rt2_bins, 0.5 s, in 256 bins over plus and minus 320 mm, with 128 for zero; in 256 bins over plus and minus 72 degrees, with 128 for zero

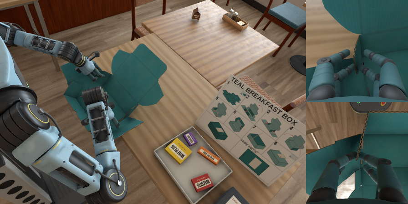R 338 -140 80, 21 1 -98, -2 100 0, 0, tips 18 -6 130, 19 9 127, -19 24 131, -19 -39 131. L 441 137 76, 52 -9 -85, -17 -99 0, 30, tips 18 23 131, 19 -23 131, -19 -8 127, -19 8 126. Base. Camera 122 -582 899, 44 41 -80, 78 -61 11

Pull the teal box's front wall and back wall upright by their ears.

0 132 129 126 128 128 128 255 128 128 128 128 128 128 128 128 128 128 128 128 123 126 126 128 128 128 188 128 128 128 128 128 128 128 128 128 128 128 128 128 128 128
